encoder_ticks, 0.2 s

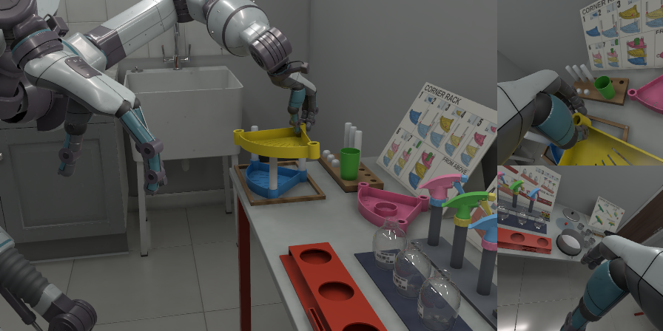R joints 106 65 -33 125 -104 105 -132, 615 -323 358, 0 0 -100, 100 0 0, 119, tips 21 -14 152, 30 130 154, 6 130 155. L joints -5 120 37 113 76 -91 118, 684 469 205, 0 0 -100, -28 -96 0, 18, tips 21 -41 152, 33 -79 154, 9 -81 154. Torso joints 321. Base. Camera 1031 -910 624, -32 88 -35, 94 34 -1
3257,2789,1668,3474,859,3239,542,119,21,-14,152,30,130,154,6,130,155,1992,3417,2463,3338,2908,1008,3388,18,21,-41,152,33,-79,154,9,-81,154,321,0,0,2048

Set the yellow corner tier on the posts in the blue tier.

3257,2789,1668,3474,859,3240,542,119,21,-14,152,30,130,154,6,130,155,2033,3351,2443,3355,2853,1052,3260,3,25,-69,142,32,-67,150,8,-66,149,321,0,0,2048
